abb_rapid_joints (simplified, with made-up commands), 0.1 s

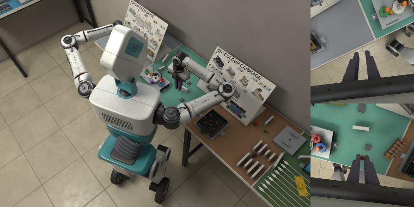R joints 93 44 -75 120 -80 104 96, 366 -164 926, 0 -1 -100, -31 -95 1, 12. L joints 116 49 -108 98 107 -90 2, 469 260 937, 0 0 -100, -69 -72 0, 19. Torso joints 273. Base. Camera -543 -474 2150, 50 27 -82, 40 -92 -6
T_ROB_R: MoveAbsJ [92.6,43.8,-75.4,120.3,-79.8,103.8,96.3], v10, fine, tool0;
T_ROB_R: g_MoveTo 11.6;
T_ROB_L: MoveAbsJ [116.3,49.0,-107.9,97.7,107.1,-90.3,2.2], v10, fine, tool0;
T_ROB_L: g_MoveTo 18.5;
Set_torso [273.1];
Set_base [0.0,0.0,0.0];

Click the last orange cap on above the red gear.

T_ROB_R: MoveAbsJ [94.5,34.5,-78.6,112.5,-81.2,101.4,96.6], v400, fine, tool0;
T_ROB_R: g_MoveTo 0.4;
